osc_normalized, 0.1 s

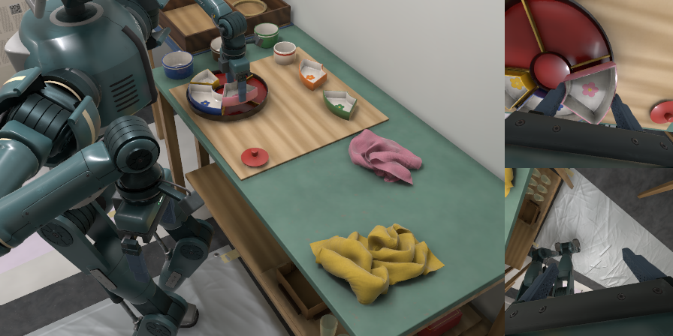R 304 -372 328, 0 0 -100, 0 -100 0, 110. L 223 402 87, 0 -1 -100, 62 -78 0, 75. Base. Camera 598 -861 994, -19 71 -68, 97 23 -3

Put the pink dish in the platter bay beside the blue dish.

[0.000, 0.000, 0.000, 0.000, 0.000, 0.000, -1.00, 0.010, -0.007, -0.049, 0.000, 0.000, 0.000, -0.12, 0.000, 0.000, 0.000]
